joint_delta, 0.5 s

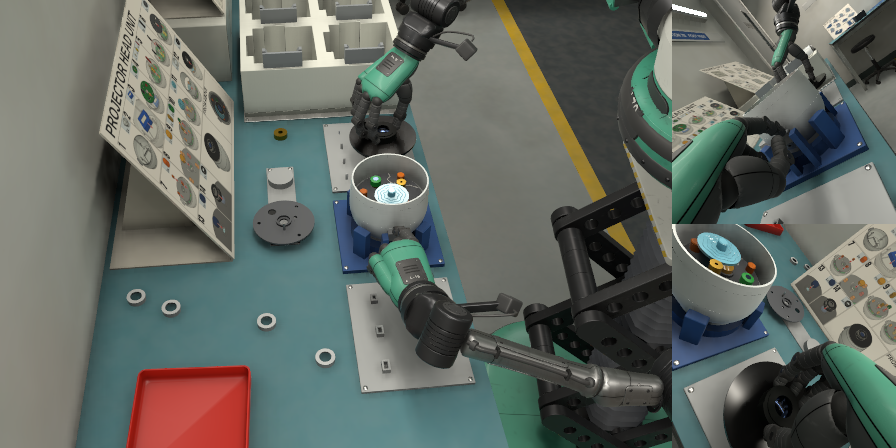R joints 47 67 -48 123 65 -57 11, 461 -176 874, -1 1 -100, 78 62 0, 37, tips 14 22 124, 24 73 126, 3 75 126, -12 64 121, -28 67 109. L joints 7 22 2 109 86 -76 -65, 441 127 841, 17 -51 -84, -25 80 -54, 0, tips 33 -78 94, 29 -111 121, 5 -40 64, -10 -37 59, -22 -37 54. Torso joints 229. Base. Camera 503 860 1672, 3 -71 -71, -100 -4 0

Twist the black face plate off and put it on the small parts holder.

R463494466464462565483485t506544480i496469489m501480494r500498499l500500500 L506503480501471506515500t500500500i500502501m500500501r500500500l500500500 B500500500
